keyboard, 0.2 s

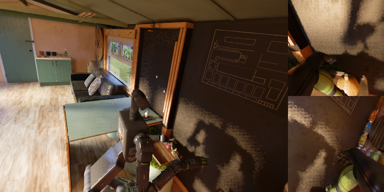R 519 832 839, 70 63 32, 66 -75 3, 70, tips 15 4 124, 21 89 125, 4 90 125, -12 90 122, -28 92 108. L 453 1063 1285, 49 87 -7, -46 19 -87, 95, tips 15 8 124, 24 -102 126, 6 -102 126, -10 -40 66, -21 -39 60. Base. Camera 1761, 4 37 93, 99 -11 0

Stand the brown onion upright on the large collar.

R> x1 L> d7 f20 s7 x1
